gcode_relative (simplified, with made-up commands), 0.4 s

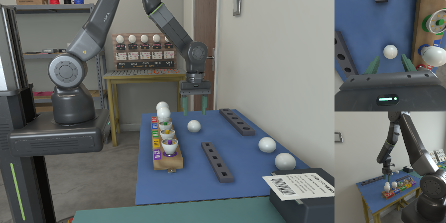R 510 -17 876, -1 0 -100, -100 1 1, 62. Base. Camera 316 -899 1148, 10 95 -29, 99 -11 -2

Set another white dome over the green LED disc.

G91 G1 X0.2 Y-0.6 Z-7.4
